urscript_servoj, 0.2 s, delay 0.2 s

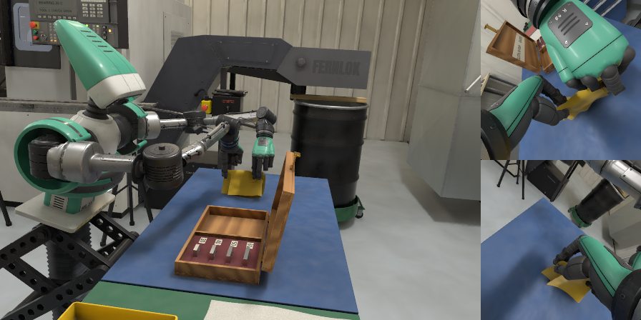R joints 104 5 -79 81 98 -65 -17, 463 193 925, -1 0 -100, -2 100 0, 0, tips 14 39 125, 24 51 126, 6 55 126, -9 40 59, -21 40 53. L joints 101 50 -75 79 118 -83 -60, 574 195 926, 1 0 -100, -1 100 0, 3, tips 15 -30 125, 24 -47 125, 6 -47 126, -10 -41 57, -22 -42 51. Torso joints 154. Base. Camera 675 -1104 1344, -12 96 -27, 99 14 5
servoj([1.8067, 0.0850, -1.3845, 1.4129, 1.7129, -1.1326, -0.2945]) # right
rq_move(255) # right
set_thumb([0.014, 0.039, 0.125]) # right
set_index([0.024, 0.051, 0.126]) # right
set_middle([0.006, 0.055, 0.126]) # right
set_ring([-0.009, 0.040, 0.059]) # right
set_little([-0.021, 0.040, 0.053]) # right
servoj([1.7679, 0.8733, -1.3175, 1.3828, 2.0509, -1.4418, -1.0427]) # left
rq_move(248) # left
set_thumb([0.015, -0.030, 0.125]) # left
set_index([0.024, -0.047, 0.125]) # left
set_middle([0.006, -0.047, 0.126]) # left
set_ring([-0.010, -0.041, 0.057]) # left
set_little([-0.022, -0.042, 0.051]) # left
set_torso([0.154])
set_base([0.000, 0.000, 0.0000])

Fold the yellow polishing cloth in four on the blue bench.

set_thumb([0.017, 0.059, 0.118]) # right
set_index([0.021, 0.042, 0.123]) # right
set_middle([0.006, 0.046, 0.121]) # right
set_ring([-0.010, 0.041, 0.057]) # right
set_little([-0.021, 0.042, 0.051]) # right
servoj([1.7671, 0.8729, -1.3180, 1.3818, 2.0506, -1.4412, -1.0435]) # left
rq_move(255) # left
set_thumb([0.017, -0.049, 0.119]) # left
set_index([0.021, -0.040, 0.121]) # left
set_middle([0.005, -0.039, 0.121]) # left
set_ring([-0.011, -0.043, 0.056]) # left
set_little([-0.021, -0.042, 0.051]) # left
set_base([0.000, 0.000, 0.0003])
